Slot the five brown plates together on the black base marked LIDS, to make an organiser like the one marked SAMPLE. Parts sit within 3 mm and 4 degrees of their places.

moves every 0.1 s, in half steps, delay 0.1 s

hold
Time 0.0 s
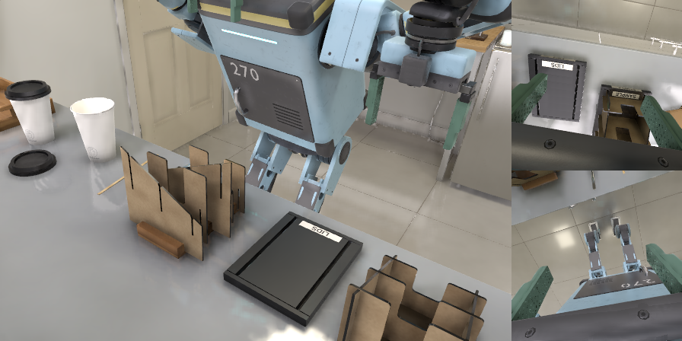C532 R480543465500600499423501564110e419510507 L560568387500600499577500436110e622520432

Re499508492
Re497522480
Re496532474
hold
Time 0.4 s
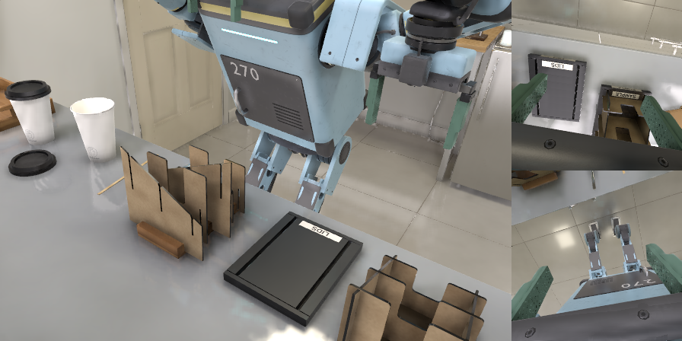C532 R480543465500600499423501564110e418512505 L560568387500600499577500436110e622520432

hold
hold
hold
hold
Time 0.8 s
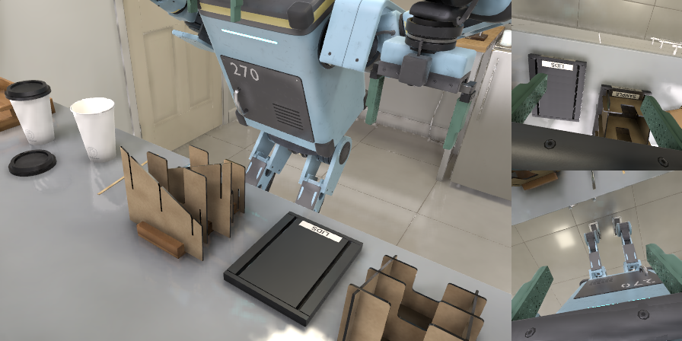C532 R480543465500600499423501564110e418514503 L560568387500600499577500436110e622520432

hold
B502497500
B507489500
B512481500
B515476500
B516475500
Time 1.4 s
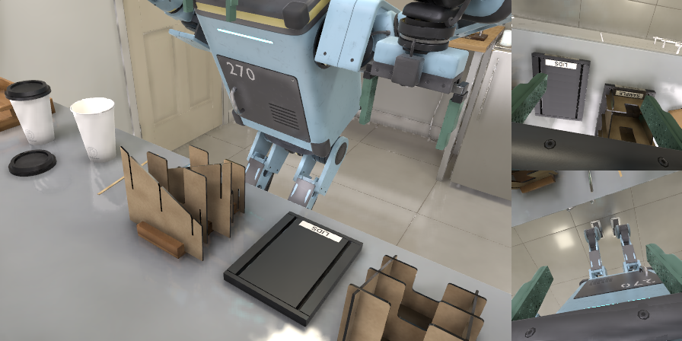C532 R476543466500600499423500564110e413514504 L556568387500600499577500436110e617520433

B514478500
B509486500
hold
hold
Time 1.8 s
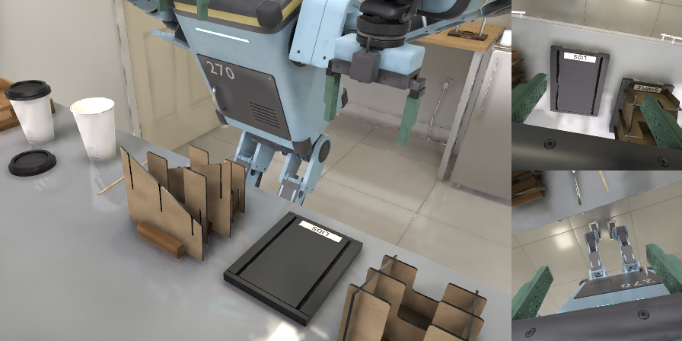C532 R464543467500600499423501564110e402514505 L544568389500600499577499436110e606520434

L490506502500504500460 B500500500
L462508506500512500460
L433512511500532500460
L419516513500554500460
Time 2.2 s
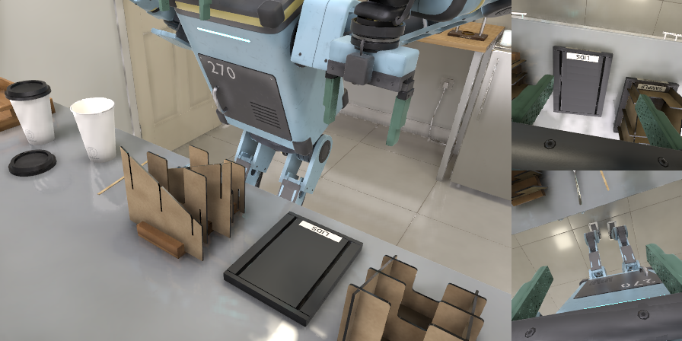C532 R465543467500600499423500564110e402514505 L540569389500600499575500433089e604519432

L417518513498564500460
L415518513498566500460
L413518514498568500470
L413518514500568502500
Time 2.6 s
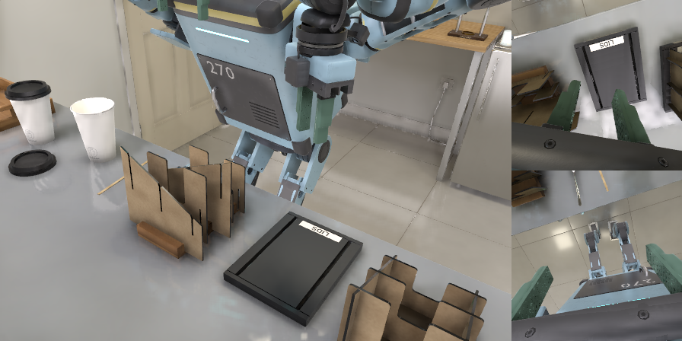C532 R464543467500600499423500564110e402514505 L522573392500600498538498408031e592514424

L413516514500568502500
L415516511498568502500
L413518512498568500500
L413518514498566500500e420486478
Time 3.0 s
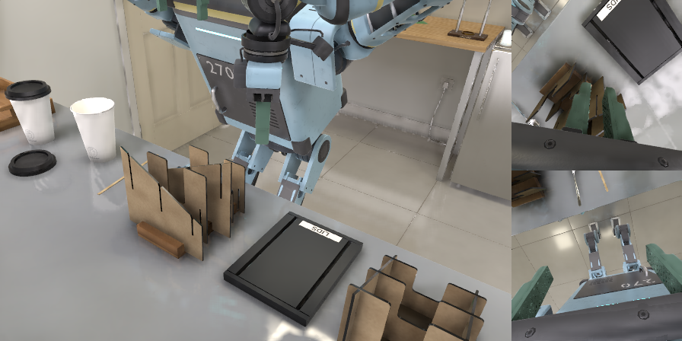C532 R464543467500600499423500564110e402514505 L503576395499600498488498401016e577510417

L417516513500560502500e428498477
L427514511500548502500e439516471
L449512508498528500500e457520474
L468506505498512500500e473514484
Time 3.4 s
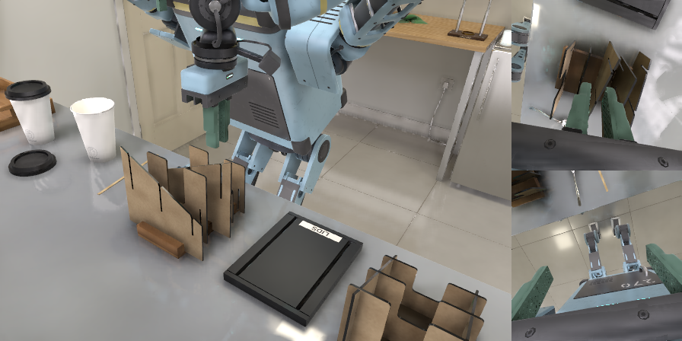C532 R464543468500600499423501564110e402514505 L485580398499600498447497415016e560510412

L484502502e489506494
L496502501500500502500e498502498
L500500500
hold
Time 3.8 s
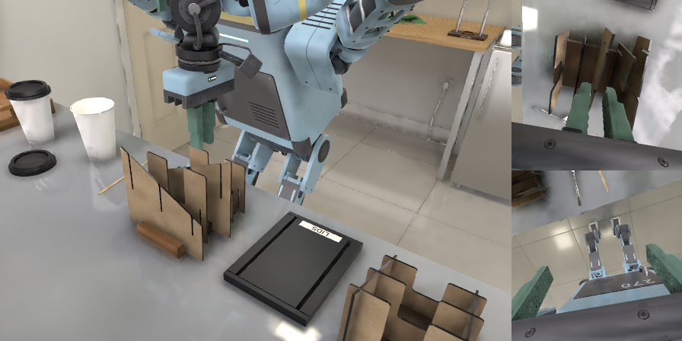C532 R464543467500600499423501564110e402514505 L481581398498600497442497419016e557512410

L500502500
L498514498e498516490
L496532499e495528481
L494552499e491530479
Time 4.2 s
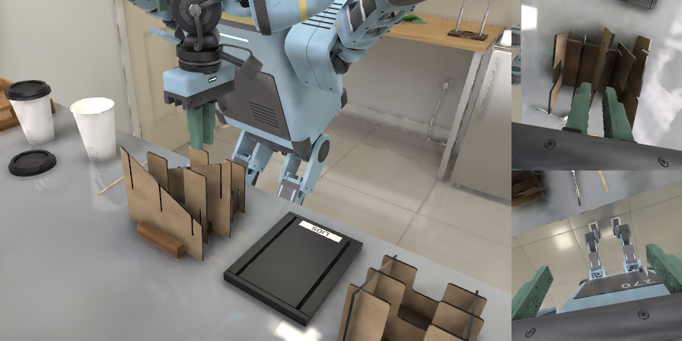C532 R464543468500600499423501564110e402514505 L480582398498600497442496418016e557513409

L492560499
L496560499
L498546500
L500530500
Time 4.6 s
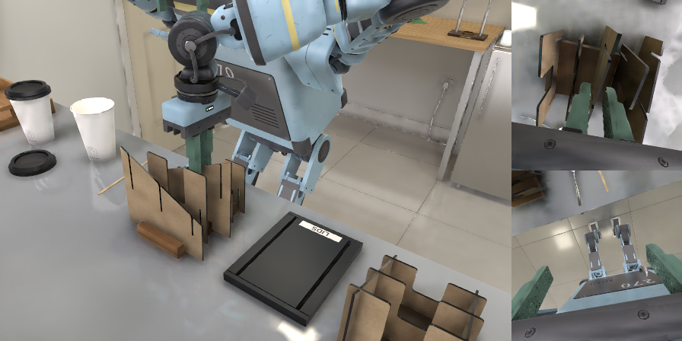C532 R464543467500600499423501564110e402514505 L479593398498600497442497418016e554518405

L502518498
L500508500
hold
L500500500
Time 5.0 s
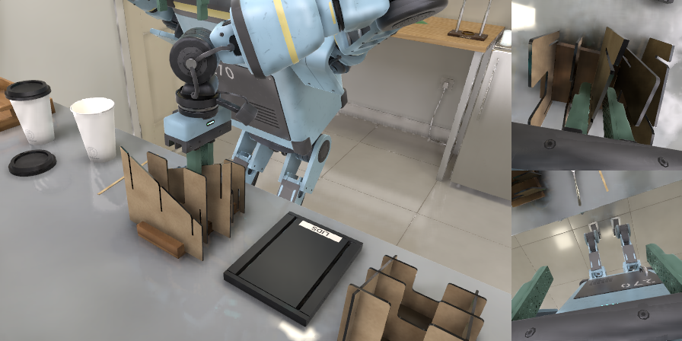C532 R464543467500600499423501564110e402514505 L479599398498600497442497418016e553520404

L500500500500500500484
hold
hold
hold
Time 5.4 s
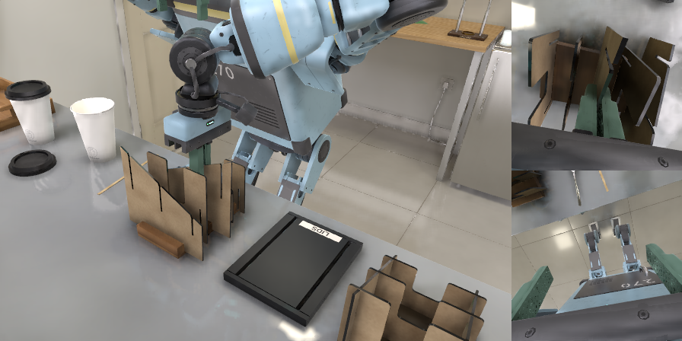C532 R464543467500600499423501564110e402514505 L479599398498600497442496418003e553520404

hold
hold
L500480500
L502456500502500500500
L502428500
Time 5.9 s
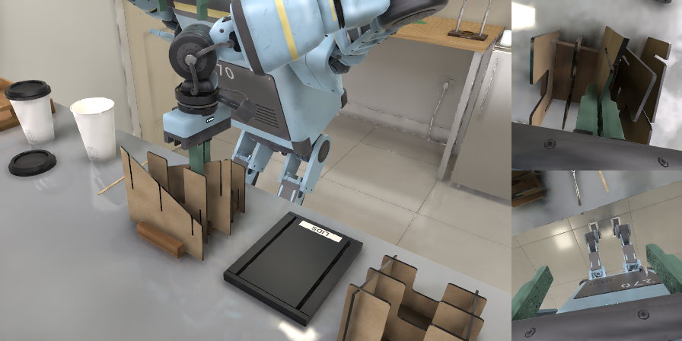C532 R464543467500600499423501564110e402514505 L479598398498600497442496418003e554519404

L507408495500502500500
L522402482500510500500
L540412469500520498500
L556428457500540498500
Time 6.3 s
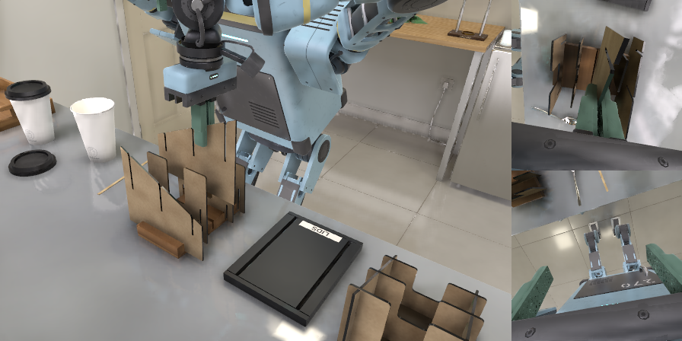C532 R464543468500600499423501564110e402514505 L481579396498600498440497420003e558514408

L569446447501560496500
L574468442501568494500
L577484439499570494500
L579500439499570494500
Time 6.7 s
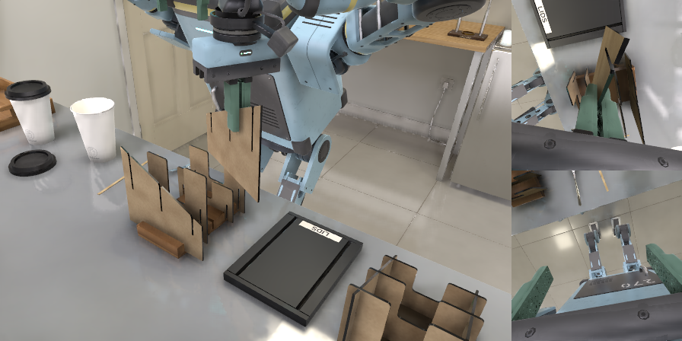C532 R464543467500600499423501564110e402514505 L498567384500600499410500456003e569518409

L580512441501570494500
L576528442501570494500
L570542444499570494500
L563558450499570496500
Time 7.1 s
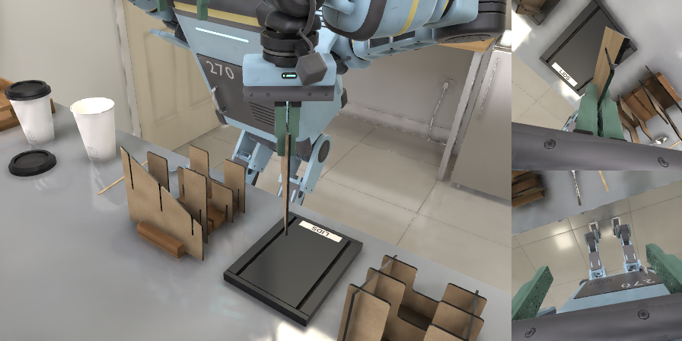C532 R464543467500600499423501564110e402514505 L516571371504600498400504507003e579526408

L554570457501568496500
L538578470501558496500
L524576482499544496500
L511558492500526498500
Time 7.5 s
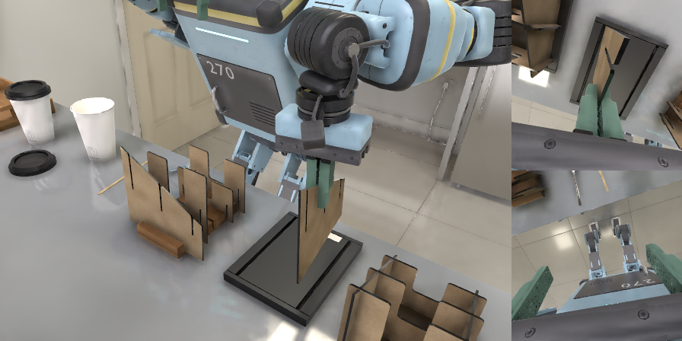C532 R464543467500600499423501564110e402514505 L526587362506600496414507551003e586535408

L504534497500510500500
L500516500
hold
L500500500
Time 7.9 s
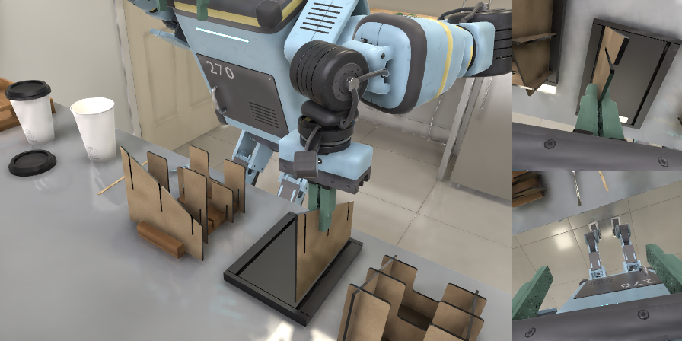C532 R464543467500600499423501564110e402514505 L527593362506600496419508558003e587539407

hold
L500500500
L502504500
L504508501
L504510501
L504510501
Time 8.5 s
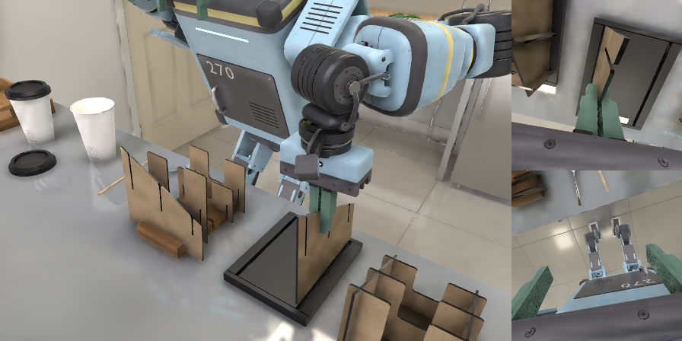C532 R464543467500600499423501564110e402514505 L528595362506600496419508558003e588539408

L502510502498498500500
L502510500e502512498
L500510500500500500500
L500512500
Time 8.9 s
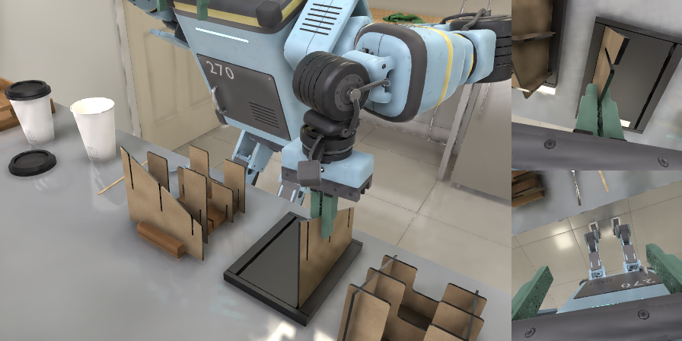C532 R464543467500600499423501564110e402514505 L529597362507600495418508557003e589541408

L500510500
L500508500
hold
hold
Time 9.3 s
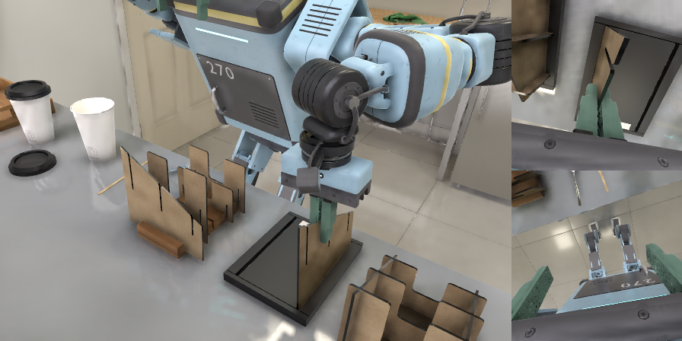C532 R464543467500600499423501564110e402514505 L528599362506600495418508557003e589542407

hold
L500502500500500500514
hold
hold
hold
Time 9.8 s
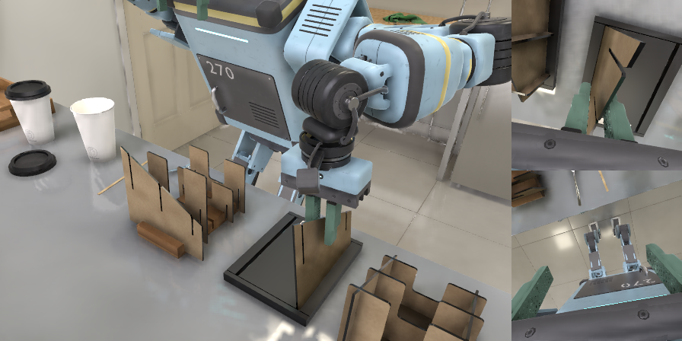C532 R464543467500600499423501564110e402514505 L528599362507600495418508557017e589542407

L500490500
L500472500
L500452500
L500436500
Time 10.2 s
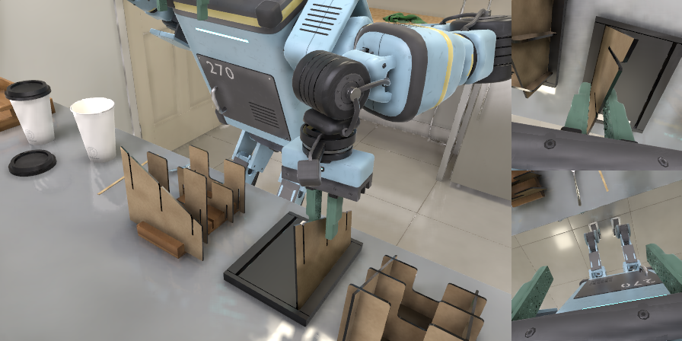C532 R464543467500600499423501564110e402514505 L528595362506600495418508557017e589541408

L492436501
L479458507500496500500
L458482517500482500500
L435492524498460502500
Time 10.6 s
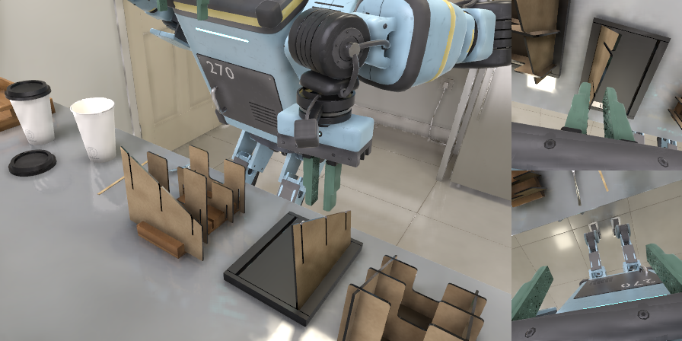C532 R464543467500600499423501564110e402514505 L525584363506600495417508555017e587536408

L420496529499440504500
L418498531501432506500e447474486
L424498530501430506500e449478488
L424496530499428506500
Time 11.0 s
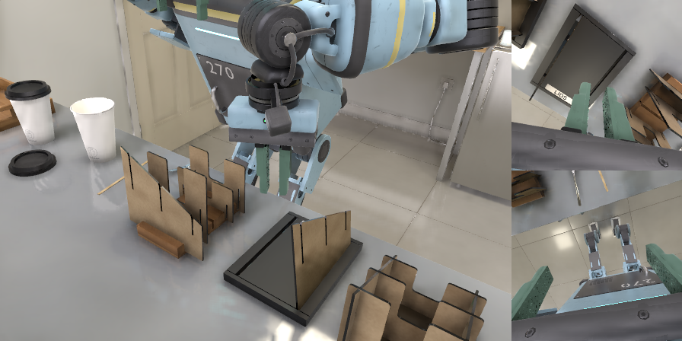C532 R464543467500600499423501564110e402514505 L508583369505600497401505514017e576530405

L421496529499428506500
L422498531499428506500
L423496528499428506500
L423494528499428506500
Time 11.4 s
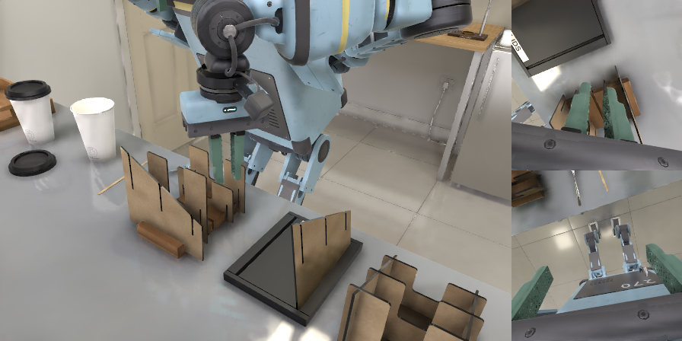C532 R464543467500600499423500564110e402514505 L491582376501600498408500460017e564524404

L423496528499432506500
L425496528499440506500e440484503
L435498524499454504500e449500498
L454498517500476502500e467512493
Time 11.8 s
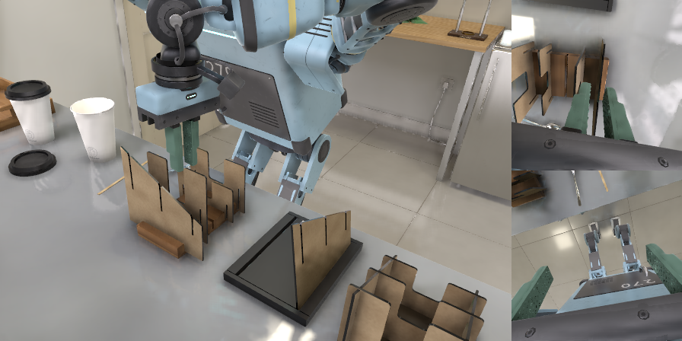C532 R464543467500600499423500564110e402514505 L474581382498600497437497422017e550518405

L475498508500492502500e481512493
L490498502e493508495
L498500500
hold
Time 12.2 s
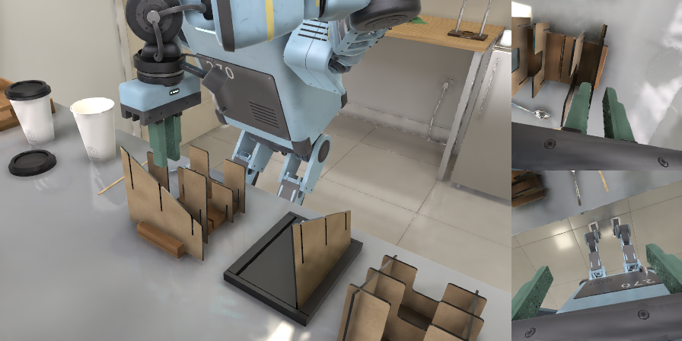C532 R464543467500600499423501564110e402514505 L469581383498600497443496418017e545520403

hold
L500520500
L500542500
L500566498
L499580496
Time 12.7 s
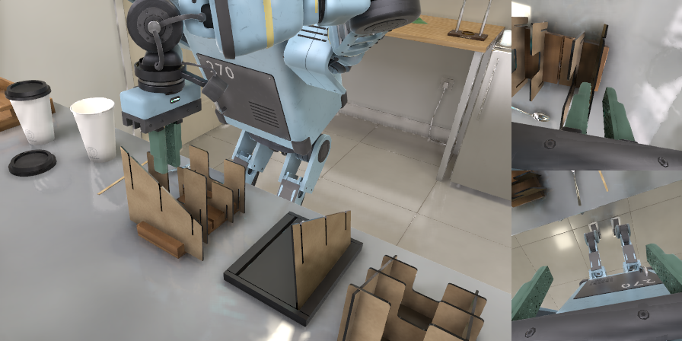C532 R464543468500600499423501564110e402514505 L469585384498600497443496418017e545522402

L500576498
L500560500e496532486
L498540500e500536486
L498524500e498526490
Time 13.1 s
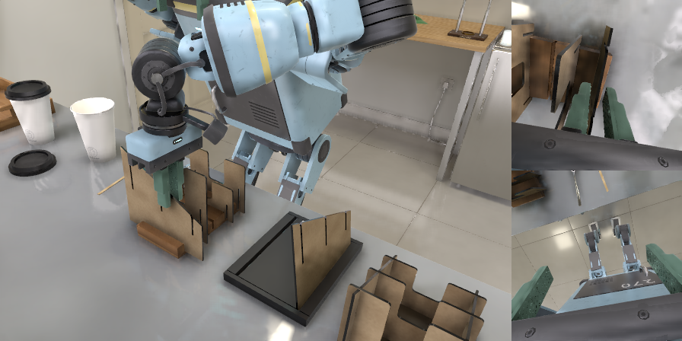C532 R464543467500600499423501564110e402514505 L469601383498600497443496418017e544528400

L500510498e501512496
hold
hold
L500500500500500500484
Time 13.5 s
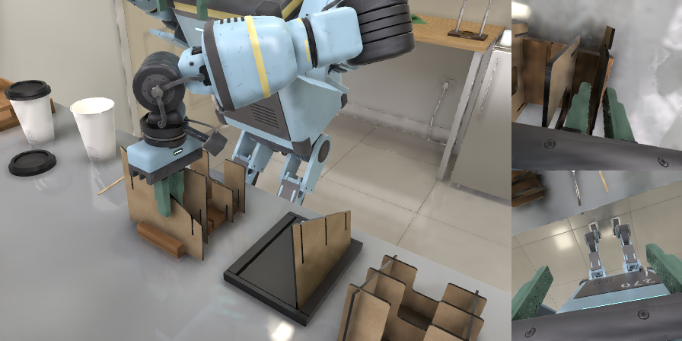C532 R464543467500600499423501564110e402514505 L469604383498600497443496418017e544532398

hold
hold
hold
hold
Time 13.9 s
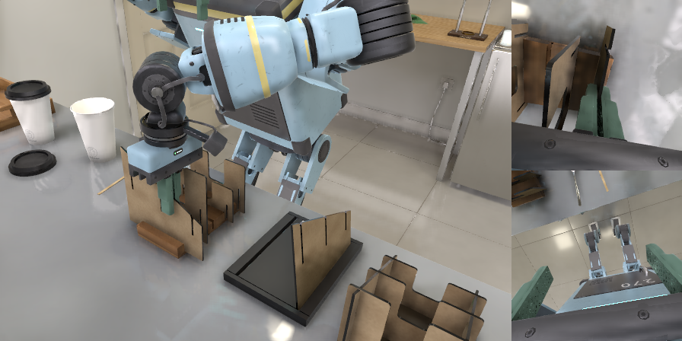C532 R464543467500600499423501564110e402514505 L469604383498600497443496418003e544532398

hold
L500480500
L502456500
L504434497
L511424494500496500500
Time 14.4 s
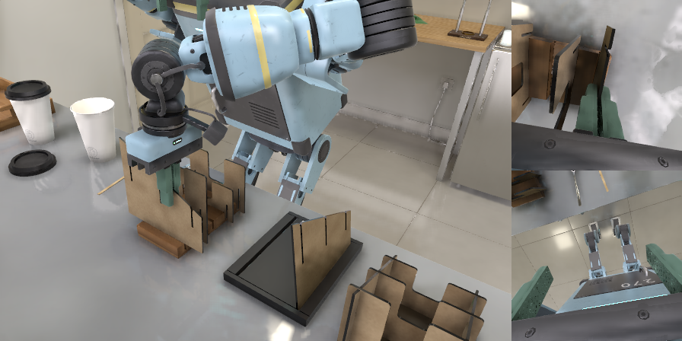C532 R464543467500600499423501564110e402514505 L469598383498600497443496418003e544530399

L529432479500476500500
L550450468498454500500
L565470476498438500500
L572484493498430498500
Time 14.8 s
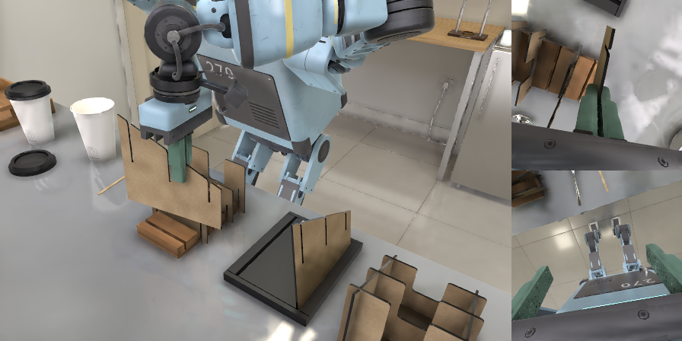C532 R464543467500600499423501564110e402514505 L477585378498600495464495407003e550525401

L574494505498428498500e562498510
L573500513498428500500e566506510
L572508517500428500500
L570514519500428498500
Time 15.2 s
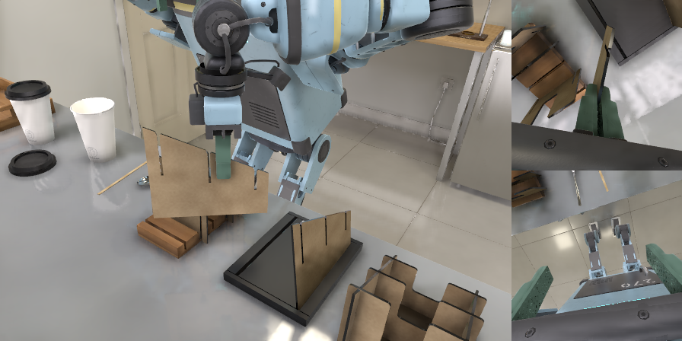C532 R464543467500600499423501564110e402514505 L491584379501600494511494401003e565524404

L568524522498426498500
L562530523498428500500
L552540520500434500500
L543548517500442500500e537532504
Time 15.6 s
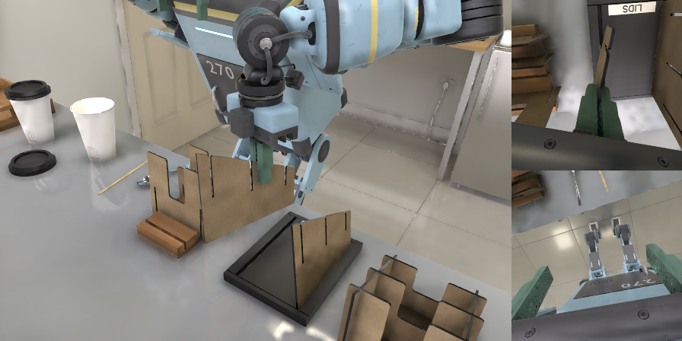C532 R464543467500600499423501564110e402514505 L507590384504600494566493425003e578527407

L526544512500464498500
L511532504500484498500
L502516502
hold
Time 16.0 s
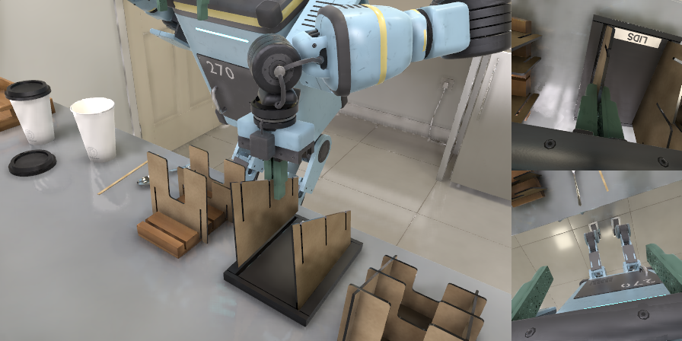C532 R464543467500600499423501564110e402514505 L512598386507600495582492443003e582532407

hold
hold
L500502498
L498506498500500502500
L498510500
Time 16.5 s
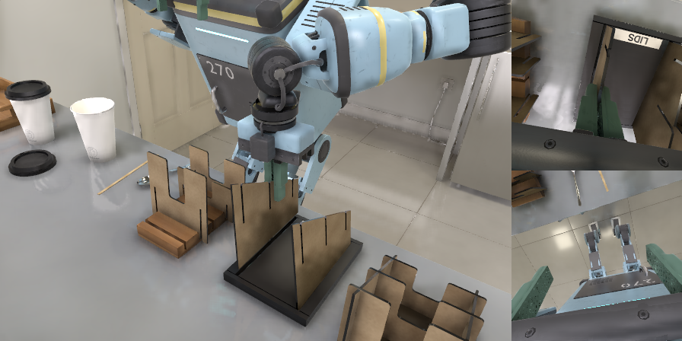C532 R464543467500600499423501564110e402514505 L512599386506600495581492443003e583532407

L500512500
L500512500498500500500
L500510500
L500510500
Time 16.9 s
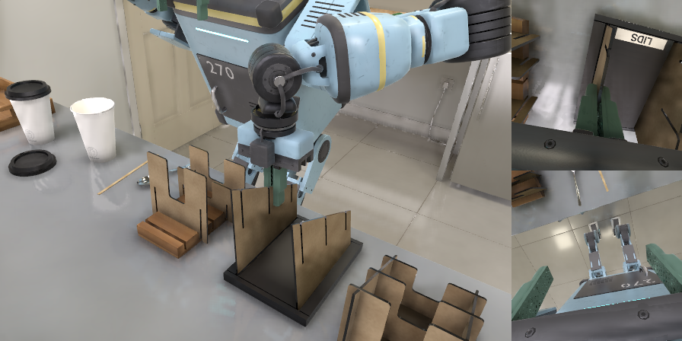C532 R464543467500600499423501564110e402514505 L512601386506600495582492443003e583533407

L500512500
L500512500
L500508500
hold
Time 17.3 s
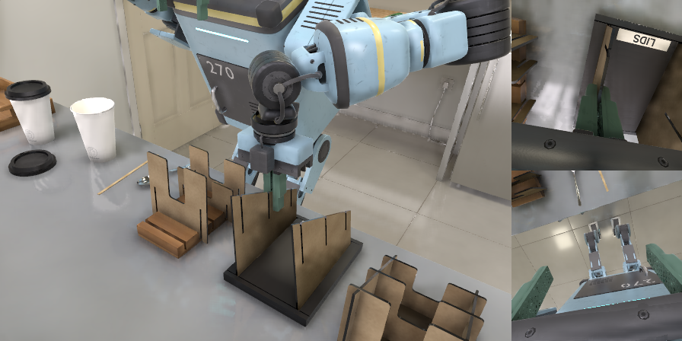C532 R464543467500600499423501564110e402514505 L512604386506600495582492443003e582533406

hold
L500502500500500500514
hold
hold
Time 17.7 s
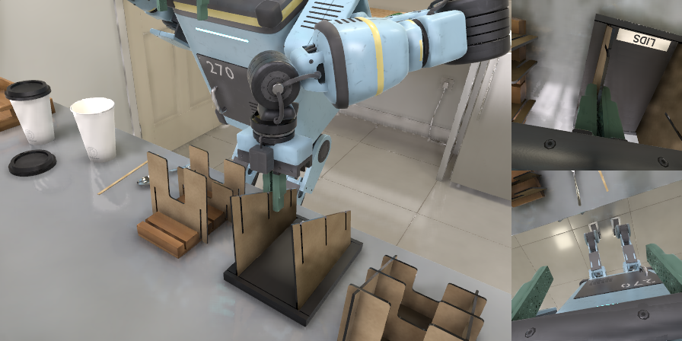C532 R464543467500600499423501564110e402514505 L512604386506600495582492443011e582533406

hold
L500494500
L500476500
L500452500
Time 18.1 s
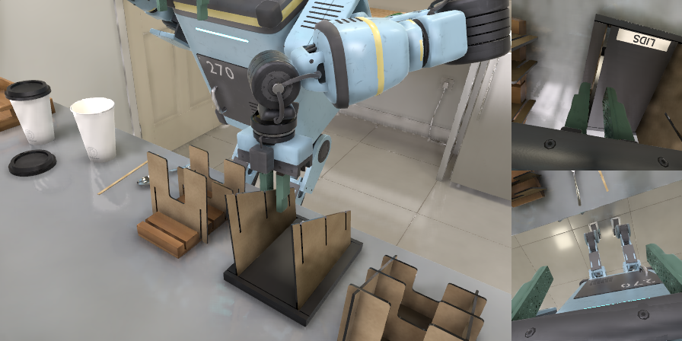C532 R464543467500600499423501564110e402514505 L512603386506600495582492443017e582533406

L498424500
L495410505500504500500
L486424516500520500500e495478507
L480450525502540500500
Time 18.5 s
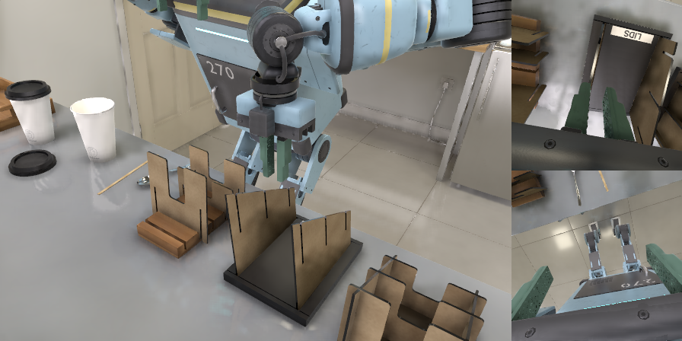C532 R464543467500600499423501564110e402514505 L511586387505600494580493440017e583528409

L474476530504558499500
L473488533504568499500
L471496533504572501500
L471500533504572501500
